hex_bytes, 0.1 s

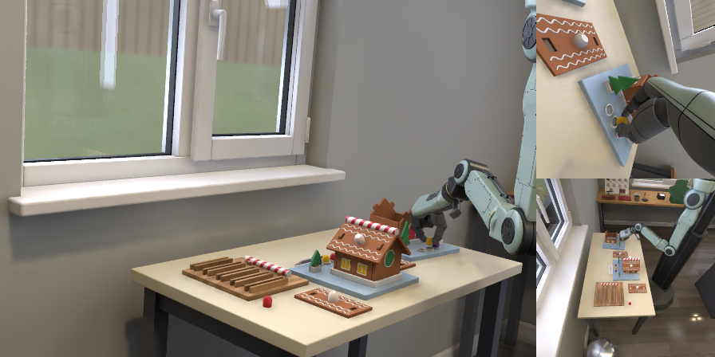R 496 451 1895, 27 87 40, -83 0 56, 3, tips 20 41 148, 21 74 149, 8 53 77, -13 51 68. Base. Camera 501, 1 17 99, 100 -8 0

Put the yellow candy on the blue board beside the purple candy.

8047FA8087FD811812FFF800800800800800800800800800800800800800800800
